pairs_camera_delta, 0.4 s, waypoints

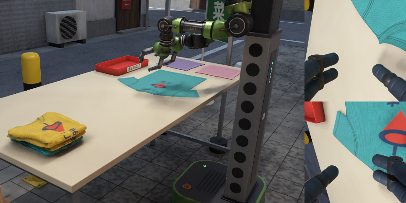R 47 -234 1891, -67 61 42, 64 77 -9, 45, tips 0 -31 146, 12 31 147, -12 31 146. L -30 -189 1769, -67 56 49, 69 72 11, 45, tips 0 32 146, 12 -30 147, -12 -30 147. Base. Camera 603, 4 -94 -35

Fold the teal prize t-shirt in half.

R: position x=+37 y=+0 z=+36 rotation rx=-2.4 ry=-8.2 rz=-1.9 grip=-1 thumb thumb_x=+0 thumb_y=+0 thumb_z=+0 index index_x=+0 index_y=+0 index_z=+0 | L: position x=+11 y=+13 z=-1 rotation rx=+7.4 ry=-26.7 rz=-8.7 thumb thumb_x=+0 thumb_y=+0 thumb_z=+0 index index_x=+0 index_y=+0 index_z=+0 middle middle_x=+0 middle_y=+0 middle_z=+0 | base forward=+0 left=+0 turn_left=+0.0
